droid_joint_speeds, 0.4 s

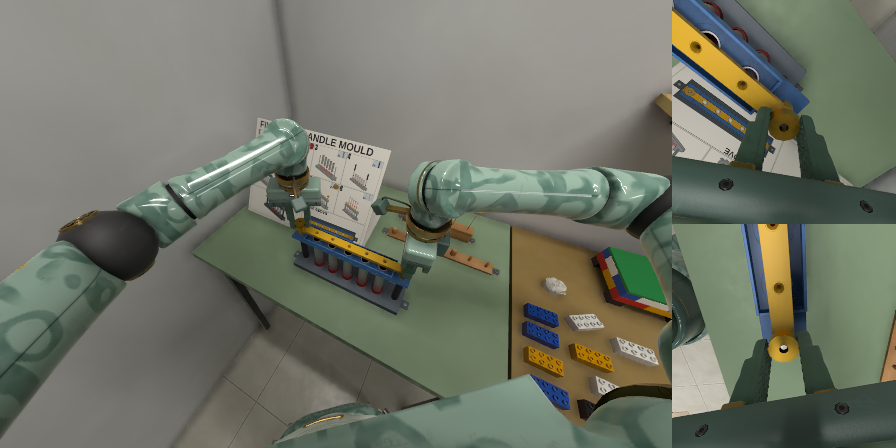R joints 82 56 -84 132 117 -112 54, 355 -219 968, 0 -2 -100, 85 -53 1, 26. L joints 81 2 -74 66 111 -121 -88, 531 -8 966, 0 1 -100, 17 98 1, 26. Torso joints 343. Base. Camera 141 -17 1378, 66 -14 -74, -21 -98 0

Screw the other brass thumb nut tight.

[0.23, 0.02, -0.26, 0.00, -0.05, 0.20, 1.95, 0.81, -0.15, -0.05, 0.26, 0.00, -0.12, -0.22, -1.99, 0.81, 0.000, 0.000, 0.000, 0.000]
